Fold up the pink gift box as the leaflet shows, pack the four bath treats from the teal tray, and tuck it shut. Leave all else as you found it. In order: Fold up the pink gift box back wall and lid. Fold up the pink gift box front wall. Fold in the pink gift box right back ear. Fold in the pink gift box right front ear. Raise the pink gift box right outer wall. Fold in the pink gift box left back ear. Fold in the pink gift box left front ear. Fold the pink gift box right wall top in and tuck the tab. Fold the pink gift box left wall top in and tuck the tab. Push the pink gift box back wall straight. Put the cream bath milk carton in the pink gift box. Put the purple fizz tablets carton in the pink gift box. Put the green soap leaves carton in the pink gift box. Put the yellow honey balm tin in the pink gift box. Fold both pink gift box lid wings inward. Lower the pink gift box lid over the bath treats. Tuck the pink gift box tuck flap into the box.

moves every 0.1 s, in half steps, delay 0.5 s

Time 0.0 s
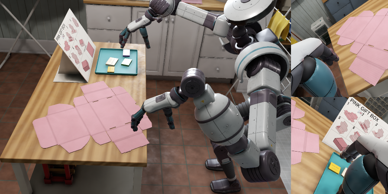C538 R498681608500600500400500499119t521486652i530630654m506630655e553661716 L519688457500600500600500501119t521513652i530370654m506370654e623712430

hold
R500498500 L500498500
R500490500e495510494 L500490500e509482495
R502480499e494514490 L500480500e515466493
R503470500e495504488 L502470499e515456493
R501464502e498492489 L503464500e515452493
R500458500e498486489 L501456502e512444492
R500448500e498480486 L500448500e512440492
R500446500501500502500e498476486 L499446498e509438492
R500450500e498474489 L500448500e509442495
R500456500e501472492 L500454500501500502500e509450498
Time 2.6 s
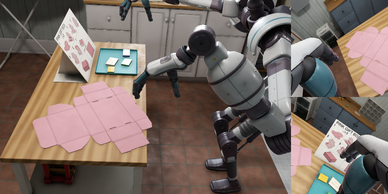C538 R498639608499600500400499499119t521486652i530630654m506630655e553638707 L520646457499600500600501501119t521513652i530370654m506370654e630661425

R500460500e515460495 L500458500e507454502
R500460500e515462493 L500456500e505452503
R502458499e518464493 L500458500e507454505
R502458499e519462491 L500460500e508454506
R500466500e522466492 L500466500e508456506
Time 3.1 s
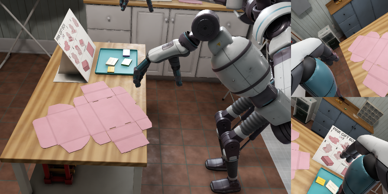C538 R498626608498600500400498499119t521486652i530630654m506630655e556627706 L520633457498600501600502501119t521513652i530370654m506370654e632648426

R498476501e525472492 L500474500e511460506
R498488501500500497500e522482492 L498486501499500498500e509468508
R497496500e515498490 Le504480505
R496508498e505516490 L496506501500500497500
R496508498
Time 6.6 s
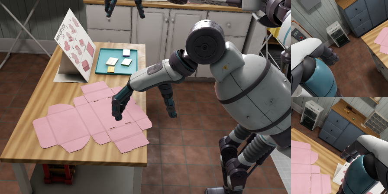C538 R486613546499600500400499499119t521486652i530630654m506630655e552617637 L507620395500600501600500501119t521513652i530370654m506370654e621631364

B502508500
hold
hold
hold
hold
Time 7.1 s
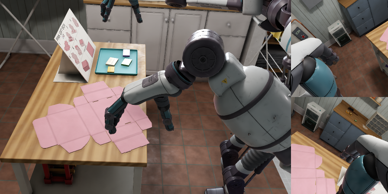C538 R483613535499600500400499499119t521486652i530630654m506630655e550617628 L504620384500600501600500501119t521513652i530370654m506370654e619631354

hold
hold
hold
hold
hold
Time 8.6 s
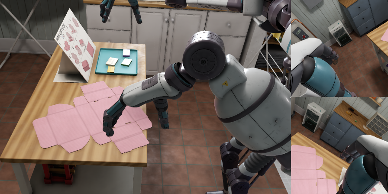C538 R483613534499600500400499499119t521486652i530630654m506630655e550617627 L504620383500600500600500501106t572480651i532353646m506354652e618631353

Lt495497499
Rt513508503i501506498m500502500
Rt553539499i502518492m500513498
Rt574577480i505536478m500538489
Rt557604454i507540470m500551477
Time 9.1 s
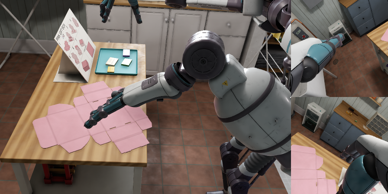C538 R483613534499600500400499499119t521486652i530630654m506630655e550617627 L504620383500600500600500501034t574373592i537327625m506311627e618631353

Rt503606441i506531473m501536480
Rt477571457i503515484m501516487
Rt474535478m501510490
Rt488511493i500503495m500507493
R500504503t495503498m500505495 L501502502
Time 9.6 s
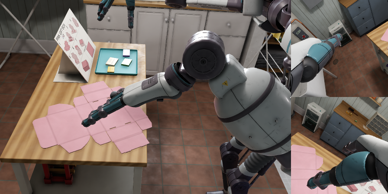C538 R483613534499600500400499499088t597556635i534661636m506667645e550617627 L504620383500600500600500501034t573372592i537326624m506310626e618631353

R497532518500488500500t497501501 L506528519500512500500
R496568541500472500500t498500501 L513558542500524500500
R493592556500466500500t499500500 L517578557500532500500
R490592562499464498500 L516576561500534500500
R487592559499464498500 L513576560502534499500
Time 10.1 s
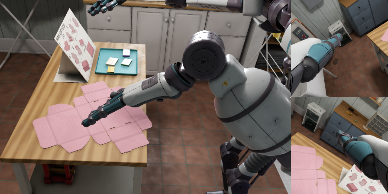C538 R483613534499600500400499499033t574628591i537674624m506689626e550617627 L504620383500600500600500501034t573372592i537326624m506310626e619631353

R485596556497464500500t501500500e561540558 L509580556502532499500
R481596554498464501500 L507580554502532499500
R479594555500464500500 L504580557502534499500
R476594555499466498500 L503578561500534500500
R472594553497466500500 L500580561500532500500
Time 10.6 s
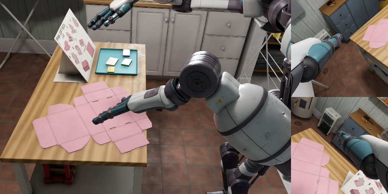C538 R481635547500600501405500470033t572628592i537674624m506689626e563630642 L507638397500600500596500473034t573372592i537326624m506310626e625639354

R471594552498464501500 L497578561502532499500
R468596549500464500500 L497578561502534499500
R466596546500466500500 L494578563500534500500e478552535
R464594544500466500500 L493580565500532500500
R463594543500464500500 L490580567502532499500
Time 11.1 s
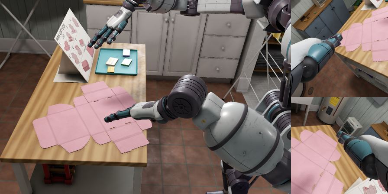C538 R475660561500600500420500440033t573628592i537674624m506689626e575639652 L508660412499600500584500445034t573372592i537326624m506310626e625650358

R462592541500464500500 L488578569502532499500
R459594538500466500500 L487576570501532502500
R459594535500466500500 L487578570501534502500
R464596529500468500500e460514445 L485578571500534500500
R469596522503474500500 L484578573500532500500
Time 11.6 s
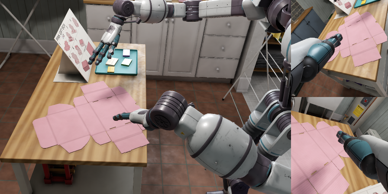C538 R465685574500600500445500417033t573628592i537674624m506689626e576646649 L507681430500600500562500422034t573372592i537326624m506310626e619663368

R481594514503486500500 L485580566500526500500
R491586505501494502500 L489582552500520500500
R500556503 L495584528501512502500
R502522499 L499580511
L503554500
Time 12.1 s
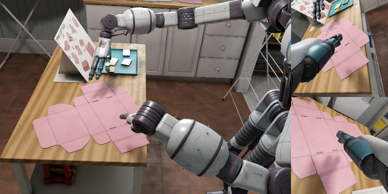C538 R455711582501600499472499404033t573628592i537674624m506689626e567652634 L503703449500600500535500406034t573372592i537326624m506310626e608674381

hold
hold
L500500500
hold
hold
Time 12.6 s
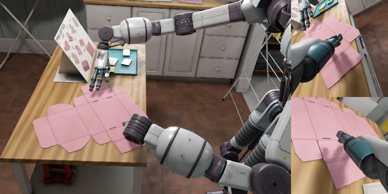C538 R454723583500600499474499403033t573628592i537674624m506689626e565656629 L501723457500600500526500403034t573372592i537326624m506310626e607681389

R500520500 L500522500
R499542498 L500544500
R500548497 L501548502
R497532497 L498532501
R500522500 L500522500
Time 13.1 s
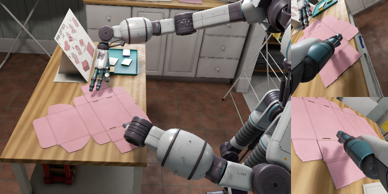C538 R454724583500600500474500403033t573628592i537674624m506689626e566656629 L501723456500600500526500403034t573372592i537326624m506310626e607681388

R503524500 L503522500
R503520500 L501516502m501500500
Ri501503496 Li501497496m501501501
Ri502503496m501497503 Li502497495
Ri502503495m501497504 Li502497495m502502502
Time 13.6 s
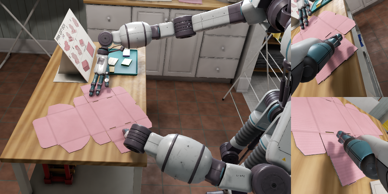C538 R453732583500600499474499403034t573628592i537674624m507690625e565659625 L501732456500600501526501403034t573372592i537326624m506309625e608684390

R502508499i502503495 L500506500i502497495m501503504
R513506499i502503495 L505506496i502497494m501504504
R528506502i502502495m501495506 L509506492i501497494m501504505
R548506506i502502494m502494507e536504548 L515504487i501497494m502505506
R564506510m504493508e547504560 L521504482493502498500i501498494m502506507
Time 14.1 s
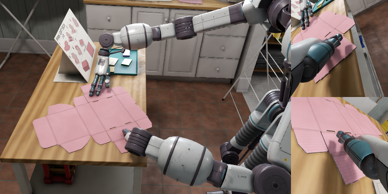C538 R454734583499600496474496404036t573628592i537676622m506692622e566660625 L501734456499600503527503404036t573372592i537325622m506308623e609684391

R570506511i499500500m504492509 L523502480i501497493m502507508
R572506509i499500502m505492510 L523504480i501497495m502508509
R570506508i499500502m504492510 L520506480i500501502m501508509
R570508508i500499502m504491510 L520506480i499503505
R571508505 L520506480i499503505m501509510
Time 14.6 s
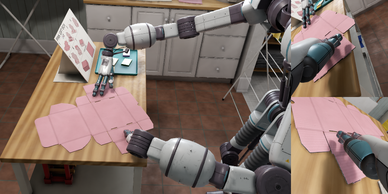C538 R462734584499600497473497404037t573628592i539678616m504693622e574662634 L504734454499600503526503404038t573372592i538322619m506307622e612684388

R571508505 L520506483
R572508507m503491509e544488544 L518506484m501509510
R572508504 L518506484m502510510
R572508504m503492509 L518506484m502510510
R569510501m503492509 L517508486m502510511
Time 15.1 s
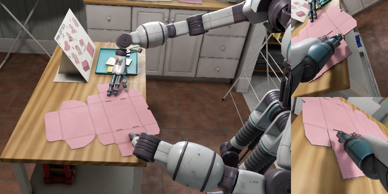C538 R481733585498600497473497404036t573628592i538678619m506691624e589664649 L509734449499600502526503404037t573372592i538323619m506308623e618682384

R557508501 L514508488m502510511
R543508500m502491510 L511508491
R523508502
R510510502
Rm502491509
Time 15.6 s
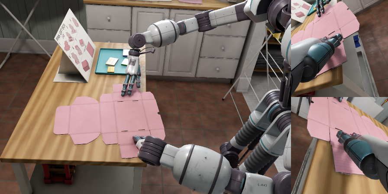C538 R499733586498600497473497404036t573628592i538677619m507691625e603661660 L513733446498600503526503404036t573372592i538323620m506310624e622681381

R504508502507498496500m502491509 Lm501510511
L503508497
Rm502490510
R504510502
R514510501 L503508495m501510510
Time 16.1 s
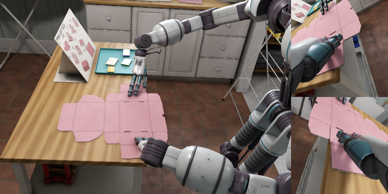C538 R504734586498600497473496404036t573628592i538677619m507690625e607660663 L514733445498600503526503404036t573372592i538323620m507310625e623681380

R527508500 L505508493
R534508500m502490511 L506508492
R531508499 L505508490
R521510500
hold
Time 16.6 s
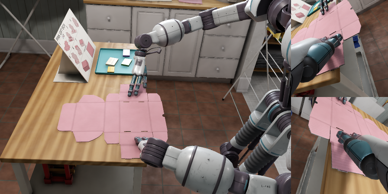C538 R505733586499600497473497404035t573628592i538677619m506690625e608660663 L515733445498600503526503404036t573372592i538323620m506310626e624680380

Rm503490510
Rm504490510
R504506502 L500506497
R507486499 L499486496m499510511
R512466492506500498500 L489468496495500497500
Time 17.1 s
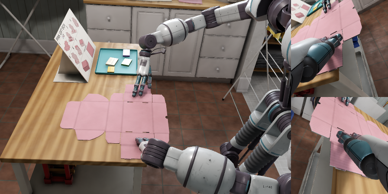C538 R510733585498600497473497404035t573628592i538677619m505690626e611659666 L515733444498600503526503403036t573372592i538323620m507310625e624680379

R532468472502504499500e510476518 L452470491500498500500
R556484449497510500500m499503497 L417488487507494502500m500498498
R571498438496512501500m498508492 L400502486511494501500m500494493
R574498436494512502500m498508491 L396504487511494504500m500493492
R578500435493512501500m499505494 L396508487512494505500m500494493
R581502432491512502500 L397510488511494506500
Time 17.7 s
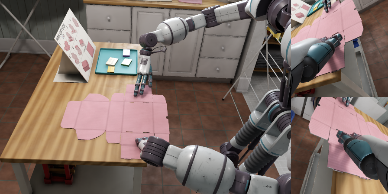C538 R512728584499600498472498404031t573628592i538677619m509681635e613655668 L513729443499600502526502403031t573372592i538323620m507319635e620679379

R582504429493512504500 L399514490511494506500
R583506428493512504500 L399516490511494506500
R583510428491512502500 L400520491511494506500
R577514433493512501500 L401520493511492506500
R551522455496508501500 L408522495510492505500
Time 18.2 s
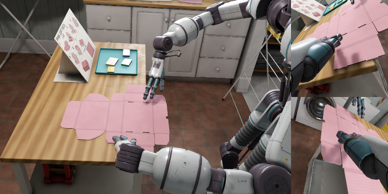C538 R531727567497600494462493408035t573628592i538677619m507689626e622655672 L486729440496599514531514406035t573372592i538323620m506312627e600681392

R524530479 L415524497507494505500
R506534495 L439532503504496505500
R500534500 L470544508
R503534500 L492542507498498501500
R503530500 L498520501
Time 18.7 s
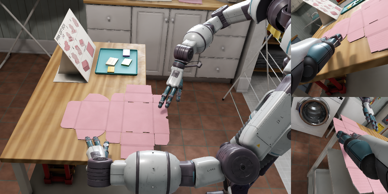C538 R552730548494599489451487414035t573628592i538677619m507689626e632663670 L459733438491596526535527410035t573372592i538323620m506311626e577674409

R502522499
R502512499m500500501
hold
Rm500498503
Rm500498502
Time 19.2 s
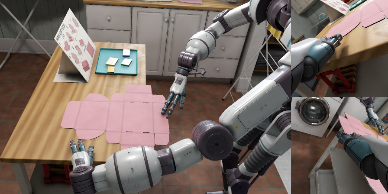C538 R554738547493599488451486414035t573628592i538677619m506690625e633666668 L448741440489595529536531412035t573372592i538323620m506311626e564667420

Rm500498502
hold
L502502499
hold
hold
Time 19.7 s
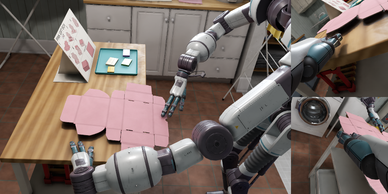C538 R554740547493599488451486414036t573628592i538677619m506690625e633667668 L448741439488595529537531412035t573372592i538323620m506311626e565667420

L501500504
Rm499498502 L501500526
L501502547
L500502558
R500502503m500499502 L497500558
Rm500499503 L500500558
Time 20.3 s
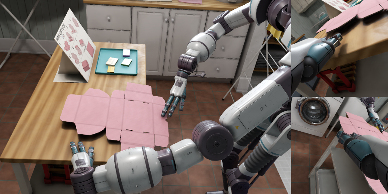C538 R554740547493599488451486414035t573628592i538677619m506690625e633667667 L449741439488595529537531412035t573372592i538323620m506311626e565668420

R500498500 L500502555
R499476498 L500500534
R496454498500502500500
R488444492500506500500m500500499 Li500499498
R476450484500512500500m500500499
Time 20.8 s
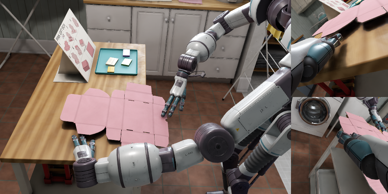C538 R554740547493599488451486414036t573628592i538677619m506690625e633667668 L448741452489595528537530412035t573372592i538323620m506311626e568674423

R454472468500524500500m500500499 L500502500i500500499
R434494457500532500500m500505493
R424504449500536500500
R424508452501536502500 Li500501501
R449520465501524502500 Li500500501
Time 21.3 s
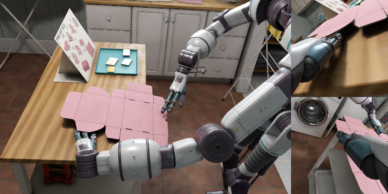C538 R552731546493599488449486415033t573628592i538677619m506685631e632666668 L449741458488595528537531412035t573372592i538323619m506311626e569675424

R477534483501512502500
R493540495m500499500 Li500500501
R500540500m500504495
R501540502m500504495 Li500499499
R503542500m500503495 Li500501500
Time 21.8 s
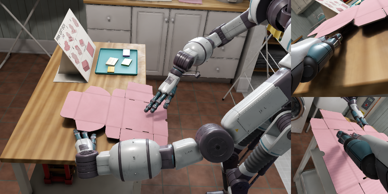C538 R534730535491599490426486434033t573628592i538677619m506686631e627686649 L448741458488595528537531412035t573372592i537323619m506311626e569675424

R502532499m500501498
Rm501496504 Li501500499
R500518500i500499502m501495504 Li501497497
Li501498498
Rm502495503 L497498503i501498497
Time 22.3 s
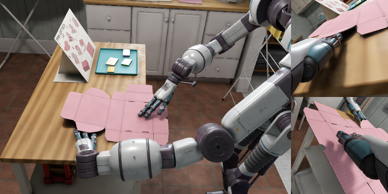C538 R533738534487599489425483436036t573628592i538677619m506691624e631690646 L449741458488595528537531412035t573372592i537323621m506311626e569675424

Rm502497502 L493498519500502500500i501498498
Ri500496505m502496504 L492500539500504500500
Rm502494506 L491500550500506500500
Ri500495506m502493508 L489500549501506502500i501499499
Ri499494506m502493509 L487494540510506505500i501500500
